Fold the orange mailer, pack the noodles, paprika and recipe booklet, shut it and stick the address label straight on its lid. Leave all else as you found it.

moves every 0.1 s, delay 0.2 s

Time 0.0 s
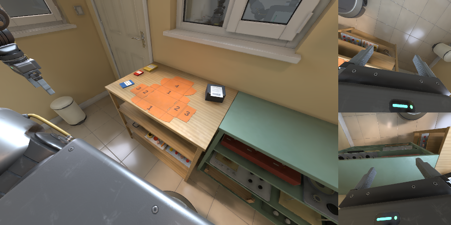C548 R627566280500600500411500545110e632491217 L356580356500600500411500545110e373500296 E528548

hold
R500497500 L500497500
R500490500e500491500 L500490500e500491500
R500481500e500482500 L500481500e500481500
R500475500e500475500 L500474500e501475500
R500474499e499475500 L500473499e502475500
R500475499e499476500 L500475500e501476500
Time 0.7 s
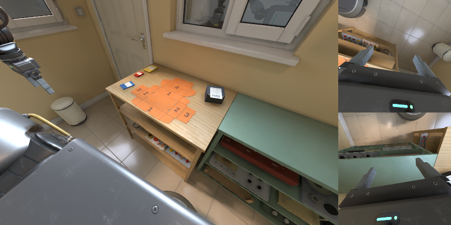C548 R627565280500600500411500545110e631491217 L356579356500600500411500545110e374499296 E528548

R501479500e501478500 L500479500e499478500
R500487500e503483500 L500487500e497485500
R500495500 Le497493500
hold
hold
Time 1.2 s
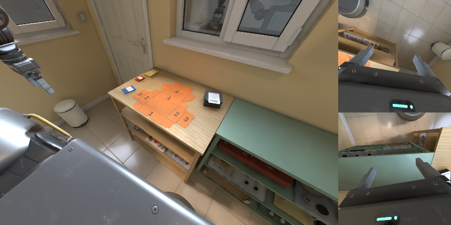C548 R627566280500600500411500545110e632491217 L356580356500600500411500545110e373500296 E528548

hold
hold
R489513507502494500478 L525506494501503492500e496499487
R478527515505488499460 L549512488503506484500e487505475
R472535519506485498460 L563515484504507480500
R471535520507485498460 L565515484505507479500
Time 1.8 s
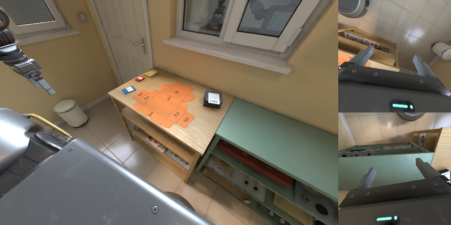C548 R624569281500600501409500541110e633493219 L362581355506600501412505548110e371500291 E528548

R470534520507485498460 L564515485505506479500
R470534520506486498460e508520526 L564516485505506479500
R470535521506485497460 L565516485505505479500
R471535521506486497460 L565515485506503480500
R471535520507485497463 L567515485506503481500
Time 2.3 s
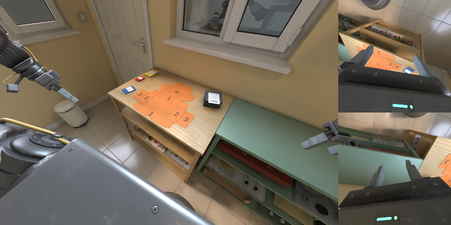C548 R610586291502599512401500517044e636501231 L393589348540591507424529558110e359517278 E528548

R473532518506486497500 L565513487506503484485
R482521512504491498500 L566511491506504491500
L567509497506504499470
R500501501 L567506502505505507500
L565504504504506511476
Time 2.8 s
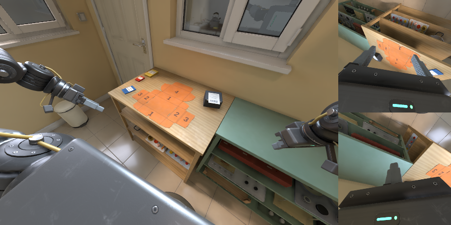C548 R598600299504598521400505496000e634507245 L426596342560579513435539566088e354532279 E528548

L550503504503505510500
L533503503502504507500
L520501502502502504500
L518500501502502504500
L519500501502502504500e524528540
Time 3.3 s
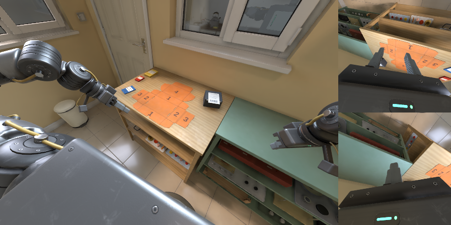C548 R597601299503598521400504496000e634507244 L450598344549586513436526572057e361547309 E528548

Re500500500 L521502502501502504500e528520540
L521502502501502505481e526505534
L521501502501502505500e525492531
L520500501501502505500e525485527
L521501501501502505500e528484526
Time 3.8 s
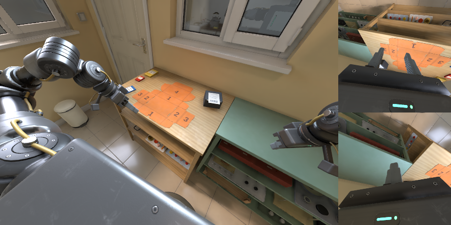C548 R597601299503598521400504496000e634507244 L460598345544589514437519575047e374554327 E528548

L522501502501502505500e529485526
L522501503501502505500e528483524
L522501503501502505481e531484523
L535502503502504508500e552475532
L553503504503505512464e580461540
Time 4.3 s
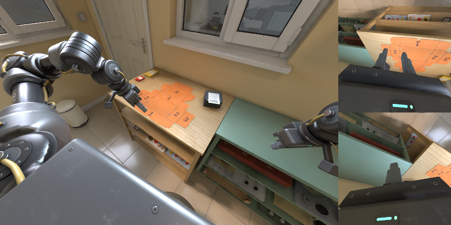C548 R597601299503598522400504496000e634507244 L470599346536592514438513577038e388546340 E528548

L566503505503506515500e602447535
L568504506503506515500e603446520
L547503504502504511500e572462507
L519501501e531484501
hold
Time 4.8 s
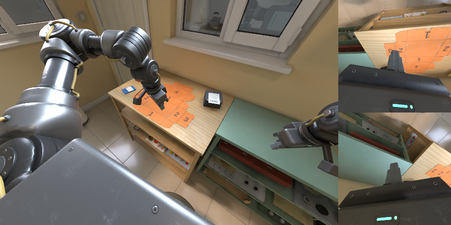C548 R597601299503598521400504496000e633507244 L497601349517597515444497583000e430524353 E528548

hold
L499500500
B500500501
B500500505
B500500511
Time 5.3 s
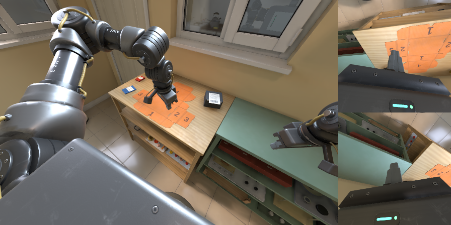C548 R598600299504598522400505496000e634507244 L500601349516598515445496583000e432523354 E528548

B500500520
B500500527
L498501501 B500500534
B500500540
R500500500 B500500547
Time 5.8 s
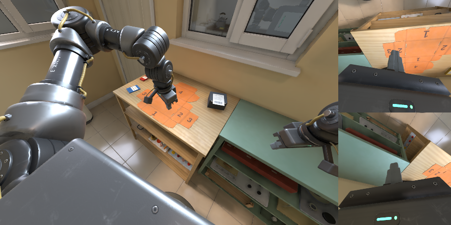C548 R597601299503598522400504496000e634507246 L500601349516598515445496583000e430524353 E528548

L499499499 B500500553
R498499501 B500500558
B500500563
R499500500500499500500 B500500569
R500500500 B500500574
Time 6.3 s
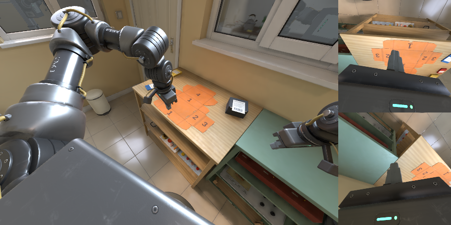C548 R597601299503598522400504496000e633507248 L499601349516598515445496583000e428523352 E528548

L499500500 B500500578
B500500580
B500500584
B500500586
B500500587
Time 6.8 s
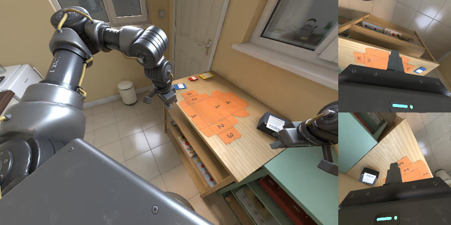C548 R597601299503598521400504495000e633507249 L499601349516598515445496583000e427524351 E528548

B500500588
B500500589
B500500589
B500500588
B500500587
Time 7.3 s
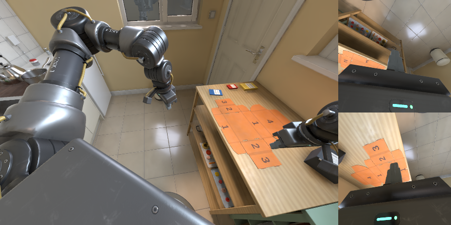C548 R597601299503598521400504495000e633507249 L499601349516598515445496583000e427524351 E528548

B500500586
B500500582
B500500578
B500500575
B500500571
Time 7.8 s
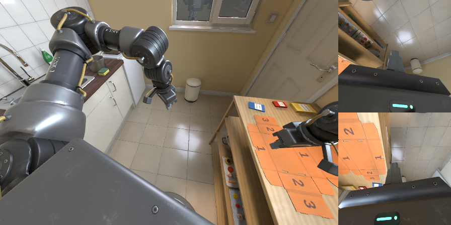C548 R597601299503598521400504495000e633507248 L499601349516598515445496583000e427524352 E528548

B500500566
B500500562
B500500556
B500500550
L501500499 B500500543
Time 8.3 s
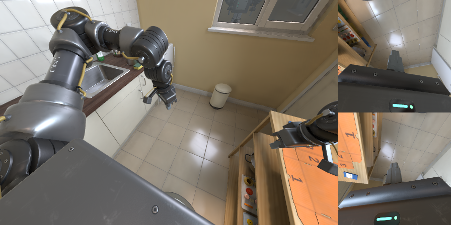C548 R597601299503598521400504495000e633507247 L499601349516598515445496583000e428524352 E528548

R501500499 B500500537
B500500531
L501499500 B500500523
R500500499 B500500515
R501500498500501500500 L502500500 B500500508
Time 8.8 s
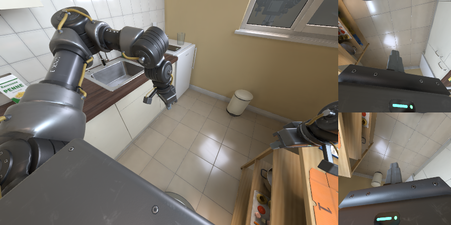C548 R597601299503598521400504495000e634507245 L499601349516598515445496583000e430524353 E528548

B502500503
L501500499 B508500500
B517500500
B526500499
B535500499
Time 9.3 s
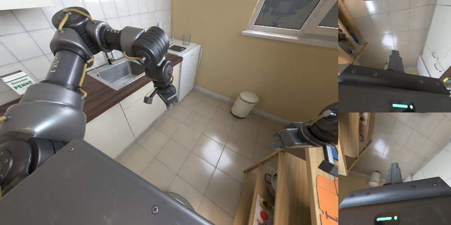C548 R598600299504598522400504496000e635507246 L500600349516597516445495583000e433524356 E528548

B543500499
B552500500
B557500500
R500500501 B563500500
B567500500
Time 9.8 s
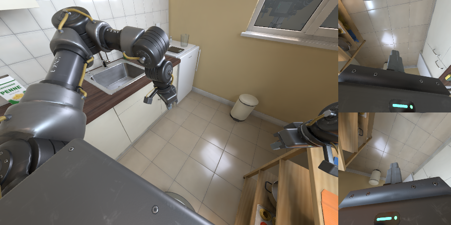C548 R598601299503598522400504496000e636507248 L500601349516598516445496583000e433524357 E528548

B571500500
B574500499
B575500499
B574500499
B571500500
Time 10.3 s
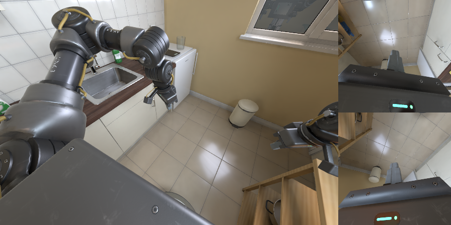C548 R597600299503598521400504496000e636507248 L500601349516598516445496583000e434524357 E528548

B568500500
B565500500
B561500500
B554500500
B548500500
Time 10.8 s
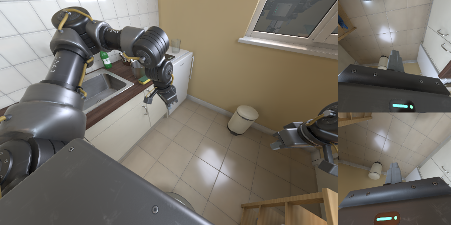C548 R597600299503598521400504496000e635507247 L500601349516598515445496583000e433524356 E528548

B541500499
B532500500
B523500500
B513500500
hold
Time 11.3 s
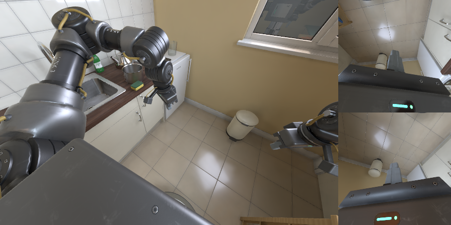C548 R597601299503598521400504496000e634507245 L499601349515598515445496583000e432524354 E528548

B500500496
B500500490
B500500482
B500500476
B500500470
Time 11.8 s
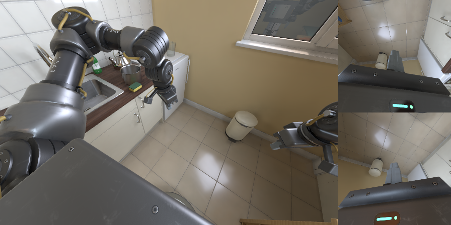C548 R598600299504598522400504496000e635507244 L500601349516598516445496583000e433524355 E528548

R501500499 B500500464
L500499499 B500500458
B500500452
R501500499 L501500500 B500500447
B500500441
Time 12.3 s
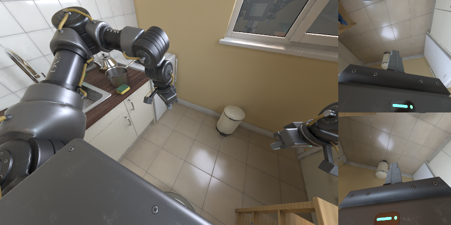C548 R598601299503598521400504496000e635507242 L500601349516598515445496583000e434524355 E528548

B500500437
L501499499 B500500431
B500500427
B500500424
B500500421
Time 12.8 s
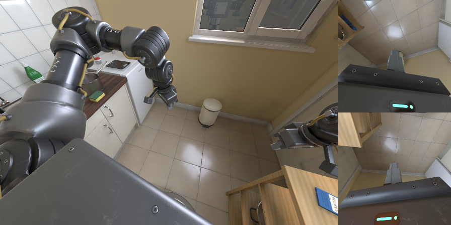C548 R598601299503598521400504496000e635507240 L500601349516598515445496583000e436523355 E528548

R500500499 B500500417
B500500416
B500500413
B500500412
B500500412
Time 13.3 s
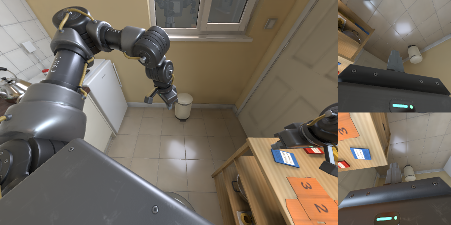C548 R598601299503598521400504496000e635507239 L500601349516598515445496583000e437523356 E528548

B500500410
B500500409
B500500410
B500500412
B500500412
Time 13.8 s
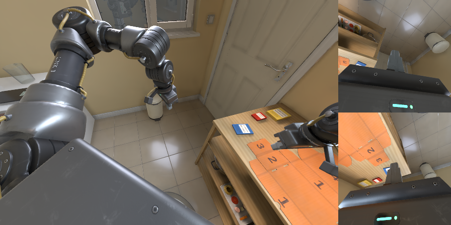C548 R598601299503598521400504496000e635507239 L500601349516598515445496583000e436523356 E528548

B500500416
B500500417
B500500419
B500500424
B500500428
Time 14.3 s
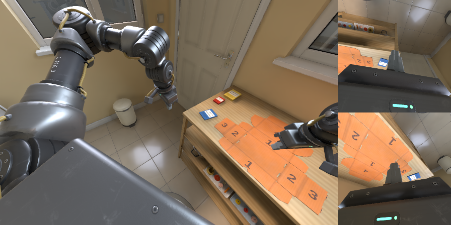C548 R598601299503598521400504496000e635507240 L500601349516598515445496583000e436523355 E528548

B500500431
B500500436
B500500441
B500500446
R499500501 L499500500 B500500452
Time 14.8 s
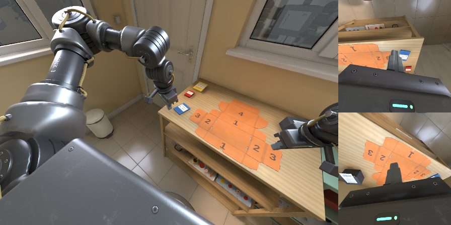C548 R598601299503598521400504496000e635507241 L500601349515598515445496583000e435523355 E528548

B500500457
B500500463
B500500469
B500500476
L499500500 B500500482
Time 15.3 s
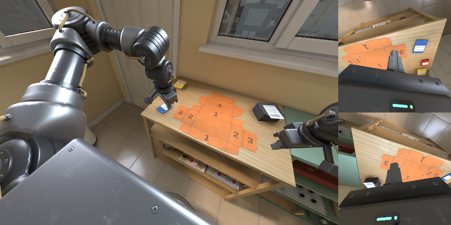C548 R598601299503598521400504496000e634507243 L500601349515598515445496583000e433524354 E528548

R499499501 L498500500 B500500489
hold
hold
hold
hold
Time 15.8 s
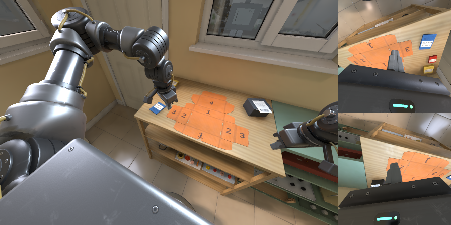C548 R597601299503598521400504496000e634507245 L499601349515598515445496583000e431524354 E528548

hold
E498500
E481502
E452504
E421507
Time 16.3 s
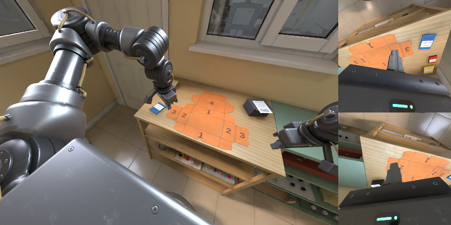C548 R597601300503598521400504496000e634507245 L499601349515598516444496583000e431524354 E527548

E404508
E408508
E434506
hold
hold
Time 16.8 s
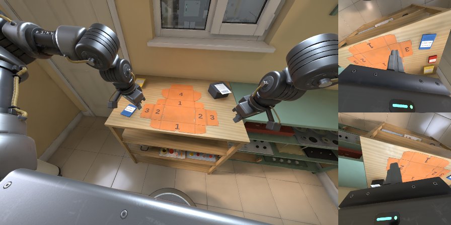C550 R563600332495598521409504458000e618506296 L454600340508598520417496555000e389523318 E505550

hold
hold
hold
hold
R489515518503485496500 L504515516503507503500e510499507
R477531536506470491500 L509531533506515505500e521500514
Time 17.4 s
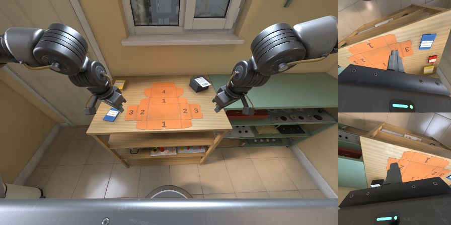C550 R555600337493598521413504450000e612506305 L445600336507598521412496548000e382523308 E500550

R471541547508462488500 L510541545507519507500e527510520
R470542549508461488500 L510542548507520507500e524520521
R470541548508461487500 L510541545507520508500e523527521
R470539545508461486500e460537528 L511538543508519508500e522532520
R471539545508462485500e461539524 L511538542508519508500
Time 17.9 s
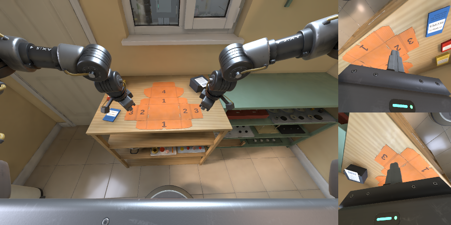C550 R542618357496596529458524413000e593518320 L449618355503596529431481570000e394529317 E500550

R470540547508461484500e462545521 L512540544507519509500
R471540548508462484500e461544517 L511541545507519509500
R472539544507464484500e462543513 L511538542507518509500
R482525529505476489500e475529507 L507524527505512506500
R492510511 L503509511
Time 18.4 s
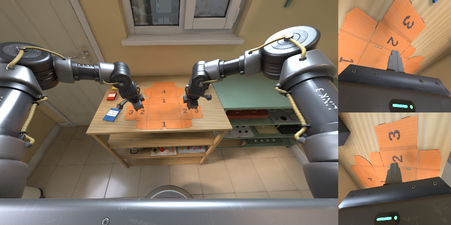C550 R527637380499592539525538411000e574538330 L454637376500592539460464585000e406544325 E500550

L500500501
hold
R500500500
hold
hold
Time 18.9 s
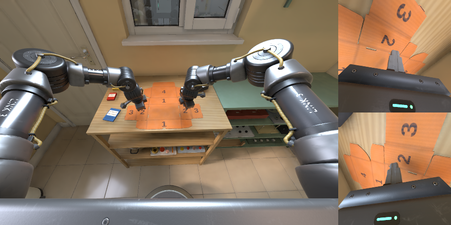C550 R525639383500591541535538415000e571542331 L455639379500591541465462585000e408546326 E500550

L501500501
L501500500
hold
hold
hold
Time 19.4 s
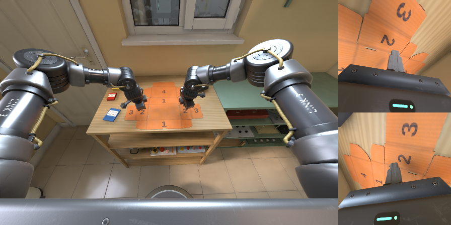C550 R525639383500591541535538414000e571542331 L455639379500591541465462585000e408546326 E500550

R500511499 L499511500
R500521499 L499521499
R500525499 L499524499
R499518501 L499518501
R499514500 L500514500
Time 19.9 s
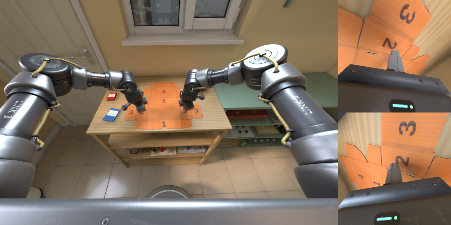C550 R525646383500591541535538414000e570547332 L455646379500591541465462585000e409551326 E500550

R500512499 L500512499
R500508499 L500508499
hold
hold
hold
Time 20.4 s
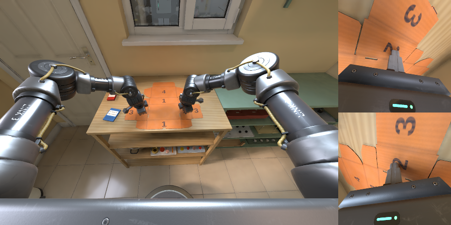C550 R525650383499591542535539415000e569550332 L455650380499591542465461585000e409554327 E500550

R503504491 L502505490
R506503482 L505504481
R509504471 L508504470498501500500
R511504465 L510504464e500498501
R513504461 L512505460
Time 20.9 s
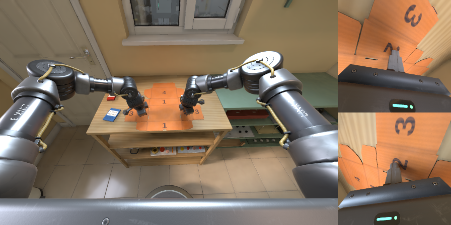C550 R526649377499591542534540415000e573549332 L457649374499591542465461585000e408553326 E500550

R513504460 L513505459
R512505461 L512505460
R512505464 L511505463
R510504468 L509505467
R509504473 L508505472e510501503
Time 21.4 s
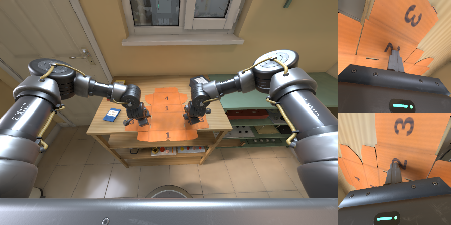C550 R532650359499591542535540415000e581548331 L462649356499591542466460585000e411553327 E500550

R506504483 L505504482
hold
hold
R501504498
hold
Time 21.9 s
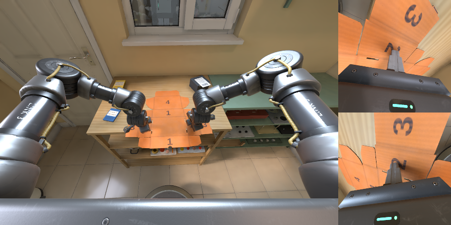C550 R534650353499591542535539415000e583548330 L464650349500591541466461585000e414553328 E500550

R499496494498502501500 L498493503499498497500
R496483485497505503500 L494474512499496493500
R488479474494511508500e499484499 L488466525497491481500
R478487462491518515500e501491499 L484473535495484466500
R471500454487523519500 L479486542492478455500
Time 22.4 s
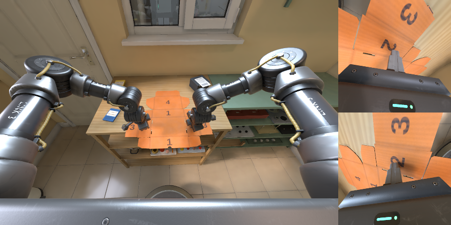C550 R532645347497592538527538411000e582544330 L462642353507591540457467584000e403549324 E500550

R468505452486525519500 L477491548489478451500e426536453
R470506453485525518500 L479491549487480451500e451536462
R471506452484524518500 L481490548485482451500e472537473
R478505462486519514500 L482492548484484455500
R488502479492510507500 L482497550484488459500
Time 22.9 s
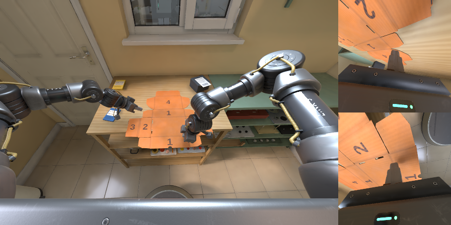C550 R518646324480596520478516404000e582550330 L453636375561571535428531562000e373564306 E500550

R496504495498503502500 L486506549488492470500
R499509500 L493516547493496484500
R501513500 L500520544497498494500
R502515500 L503515530
R501516500
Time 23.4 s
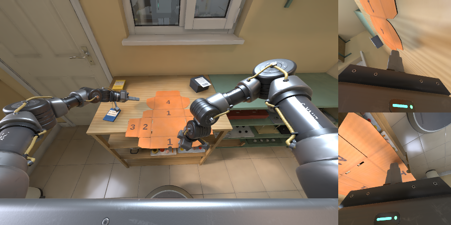C550 R515649318475596516469508405000e583555330 L447640399582545534443569545000e388580313 E500550

R500518500 L500502503501500500500
R499517499 L501501500
R500513500 L511501501
R501506500 L523501503
L532501503
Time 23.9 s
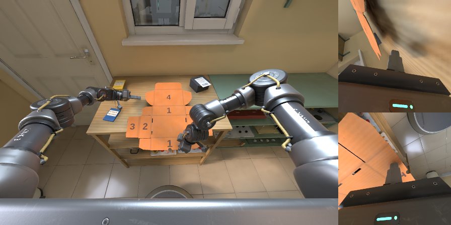C550 R515657318475596516469508405000e583563330 L448642403583545534444569545000e395582316 E500550

R501499500 L533501504
R500492501 L523501502
R500482501
R499476501e498476503
R499475501500501500511e498476502
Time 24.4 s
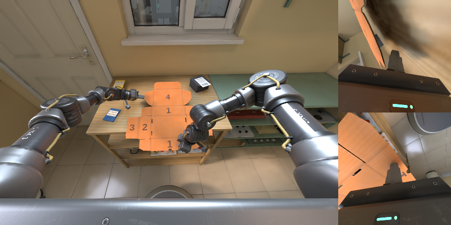C550 R515655319475596516469508405000e583560330 L460642404583545534444569545000e400583318 E500550

R498478507502505502500e500481500
R498483516504510505530e506488499
R497488526507517509500
R495491534509523513527
R494494538510527516500
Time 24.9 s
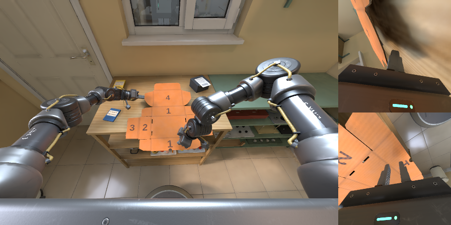C550 R514645325472593524457510411032e585553330 L460642404583545534444569545000e400583318 E500550

R495494539510527517524
R494496540509525518500
R495499538508523518500e519527492
R497509530505516513500
R499518519503507506500
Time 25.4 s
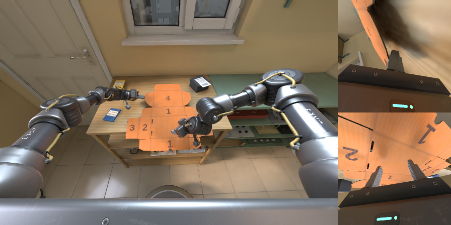C550 R511643344464578551420503439070e593563327 L460642404583545534444569545000e400583318 E500550

R499522508 L500500500
R500522502
R500515500
R501512499
hold
